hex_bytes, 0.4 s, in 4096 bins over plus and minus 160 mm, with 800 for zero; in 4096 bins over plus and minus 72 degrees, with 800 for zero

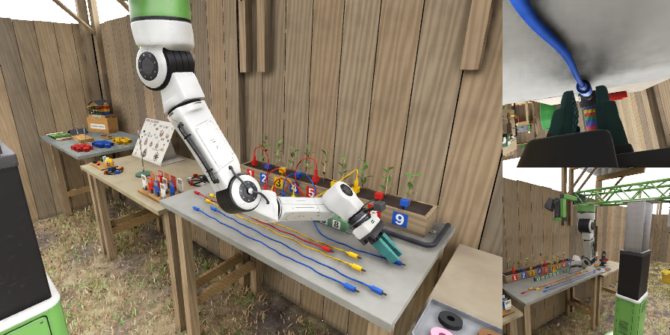R 403 512 753, 61 62 -49, 63 -1 78, 21. Base. Camera 538, 0 30 95, 100 2 0

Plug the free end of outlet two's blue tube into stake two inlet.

8257FD827800800800C69800800800
